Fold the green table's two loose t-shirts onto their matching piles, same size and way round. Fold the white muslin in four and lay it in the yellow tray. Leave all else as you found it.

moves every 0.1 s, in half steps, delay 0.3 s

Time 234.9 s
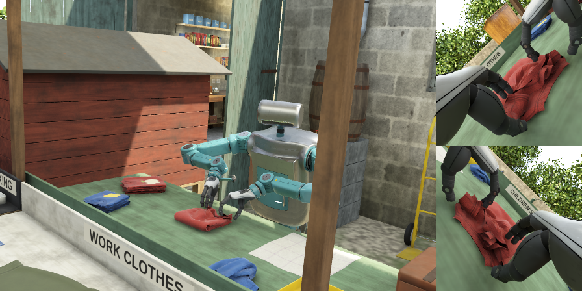C512 R495674731487593465468463413057t515511624i521583625m504583625e467639830 L518674706464593489588537528056t515489624i521417625m504417625e613634669

R499506498t500503500i500498500 Lt500497500i500502500
R499506498t500507500i500495500m500497500 L498508500498500501500t501493500i500505500m500503500
R499508498t501514498i499491499m500495499 Lt501486498i500510499m500506499
R499508498498500501500t501515498i499490499m500494499 L498510500t501484498i499511499m500507499
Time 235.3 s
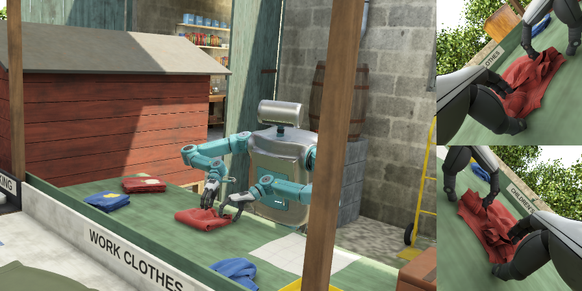C512 R495676731487593465468462413051t515515624i521580625m504582625e468641830 L518676706464593489588537528052t515486624i521420625m504418625e613635669

Rt501517497i500488498m501492499 L498508500t501483497i499512498m500508499
R500502500t501510499i500492499m500493500 L498502500500500502500t500494499i500505499
R500502498t500505500m500494500 L498502500t500499500i500502500m500504500
R499502498t500500501m500496500e499494498 Lt500503501m500503500
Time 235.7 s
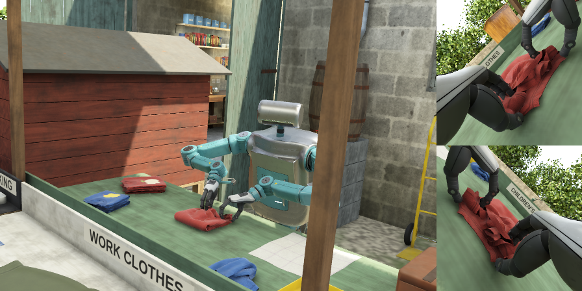C512 R495678730487592464468462413033t516526623i521572625m504577624e468641830 L518678706464593488588538528033t516474623i521428625m504424625e613636669

R499502498t499497501i500500501m500497500 L499502498t500504502
R499502498 L499502498500500502500t500501501i500501500m500502500
R499504498498500500500t499496501i500501501 L498504500i500502500m500502500
Rt499494502i500502501m500499501 L498506500t500497499i500503500m500503500
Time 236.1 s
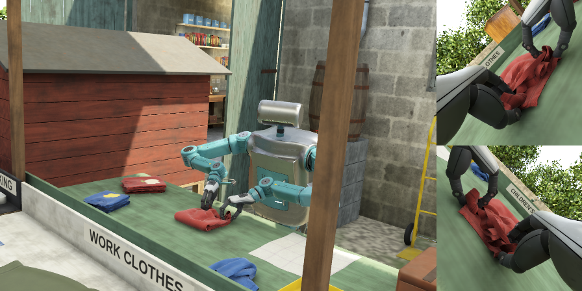C512 R495678730487592464468461414016t516535622i521564624m504569624e468641830 L518678706463592488588539528022t516468622i521433624m504429624e613637670

R499502498t500498501i500501500m500501500 Lt500493498i500505499m500504499
R499504498500500502500t500502500i500497500m500499500 L497506497t500491498i500506499m500505499
R499506498t501508498i500493498m500497499 L497506497500500502500t501488497i500509498m500506499
R499506498t501512497i500491498m500496499 Lt501487495i500510497m501506498
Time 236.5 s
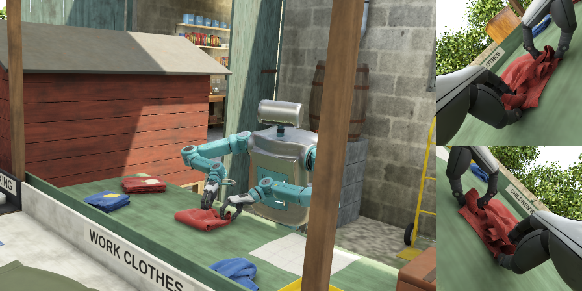C512 R495678730487592463468460414019t516532623i521566625m504567625e468641830 L517678706462592488587540528020t516468623i521435624m504432624e613637670

R499504498498500500500t501516495i500489497m500494499 Lt501486495i500511497m501507499
Rt501515494i500490497m500494498 L500504500t501486494i499512496m500507498
R499500498t501513495i500491497m500494499 L498504500500500500500t501485494i499513496m500507498
Rt501513495i499490497m500495499 L498506500t501484493i499514495m500507497
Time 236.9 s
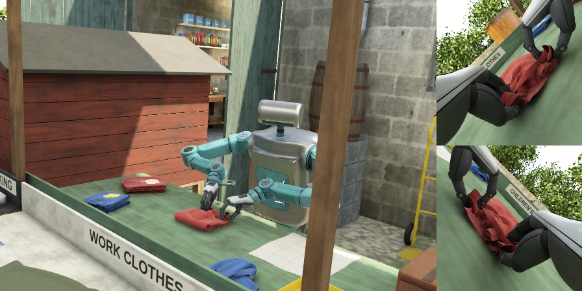C512 R494679729486592462468460414009t516539622i521560624m504565624e468642830 L517679705461591488587541528009t517461621i521439624m504436624e613638670

R500502498t501513494i499489496 L500506500500500500500t501483493m500507498
Rt502514494i499487495m500496499 L500506500i500514495
R499502498498500501500t502515493i499486495 L500506500500500500500m500507498
Rm500496499 Lt501482493i499515495
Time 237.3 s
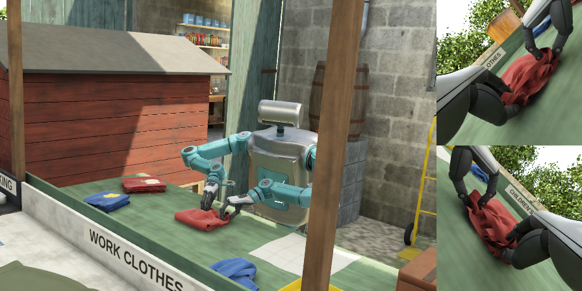C512 R494679729486591462468459414000t516545621i521558624m504558623e468642830 L516679705461591488587541528006t517460621i520440624m504438624e613638670

Rt502516493i499485495 Lm501507498
Rm501496499 L500506498500500500500t501482492i499516494
Rt502517492i499485494 Lt501481492m501508497
Rt502518492i499484494m501496499 Li500517494
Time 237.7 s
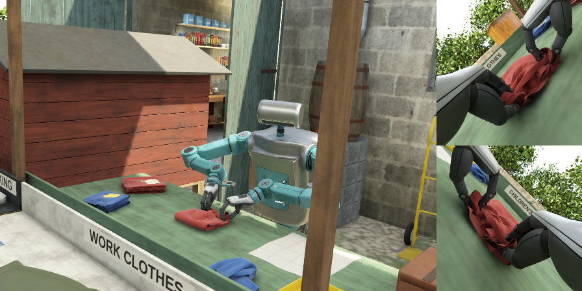C512 R494679729485591461469458415000t516545621i521557624m504556623e468643830 L516679705460591487586542527005t517460622i521440624m504439624e613639670

hold
Ri500484493m500495498 Lm500508497
Rt502519491i500483493 Lt501480491
Lm500508497
Rt502519491
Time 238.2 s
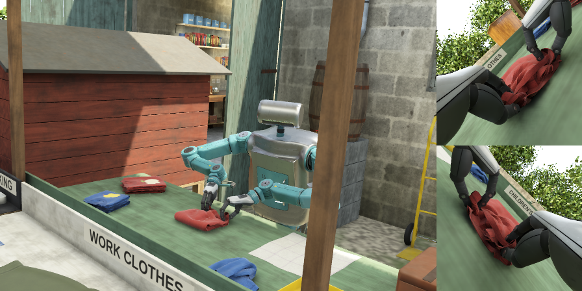C512 R494679729485591461469458415000t516545622i520557625m505555624e468643830 L516678705459590487586543527005t517460622i521440625m504440624e613639670

Rm500495498
Rt502519491 Li499517493m501508497
hold
hold
R500502500i496484493m500495498
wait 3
Rt503519491
hold
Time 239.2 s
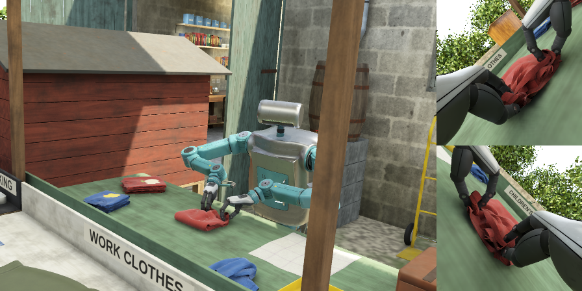C512 R494679729485591460469458415000t515546622i522556625m504555624e468643830 L516678705459590487586543527004t517460622i521441625m504440624e613639670

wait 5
R500494498t503516493i498485494
R500488498502500499500t501505498i498493497m500499500
R500486498504500499500t500492502i499501500m500504501
R500488500504500499500t500489502i500502500
R500488500502500499500t501484502i500507500m500508501
R498490500502500499500t500492501i500504500m500503501
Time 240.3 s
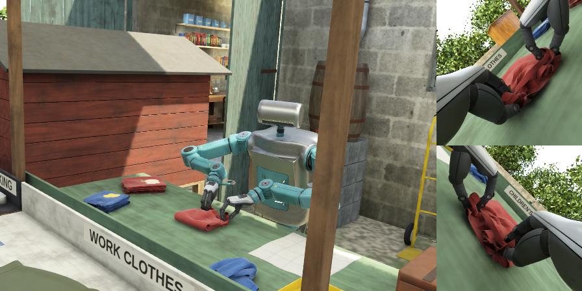C512 R494678729486591462468459414000t515545622i521557625m504555624e468642830 L516678705459590487586543527004t517460622i521441625m504440624e613639670

R499494498504500499500t500492500i500507500m500506500
R500496498t500498500i500503500m500502500
R500498500502500499500t500494500i500506500m500506500
R501500504505500497500t500498500i500503500m500503500
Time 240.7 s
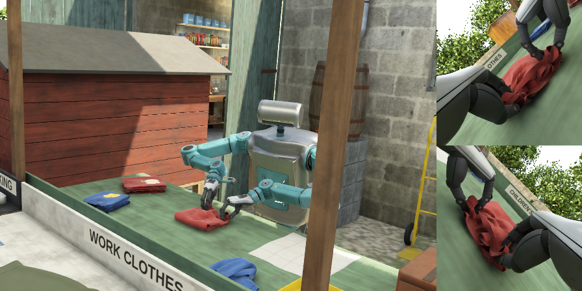C512 R494675729486592464468461413015t515531624i521562625m504562625e468640829 L516678705459590487586543527004t517460622i521441625m504440624e613639670

R502500507t500494500i500505500m500506500
R502500507504500499500t500497500i500502500m500503500
R502502507504500499500t500494500i500505500m500506500
R501502504504500499500
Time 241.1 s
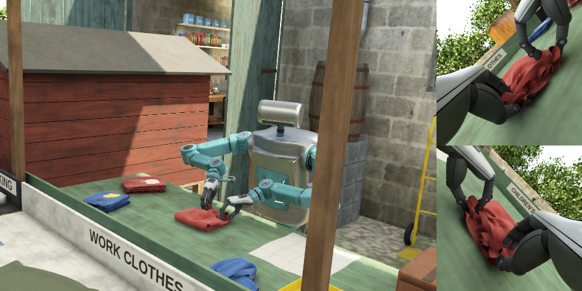C512 R495675729488593467468464412025t515527624i521567625m504567625e467639828 L516678705459590487586543527004t517460622i521441625m504440624e613639670

hold
R500504500
R500506500
R500508500
